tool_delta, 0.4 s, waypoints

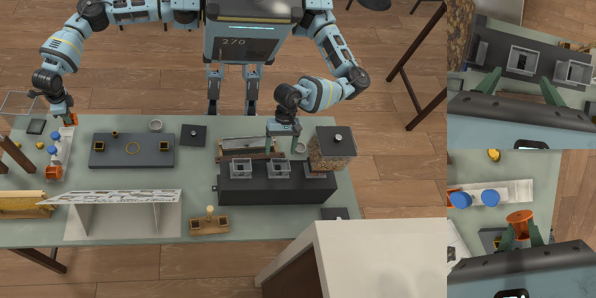R -526 1080 750, 1 100 0, -22 0 98, 26. L 285 977 576, 5 88 -48, -100 2 -6, 80. Base. Camera 1210, 7 86 51, 100 -8 0

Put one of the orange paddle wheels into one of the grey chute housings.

R388410463500503468474 L392423529500519501500 B500500500
